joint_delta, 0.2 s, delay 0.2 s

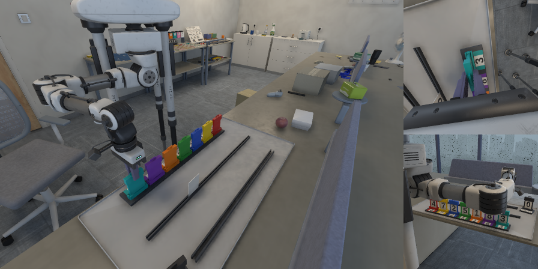R joints 78 91 -87 113 92 -92 -80, 663 -164 106, 0 0 -100, -91 -42 0, 13. Torso joints 574. Base. Camera 1147 -172 567, -73 39 -56, 46 89 2

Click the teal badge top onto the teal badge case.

R503496499502497503502515 B500500500
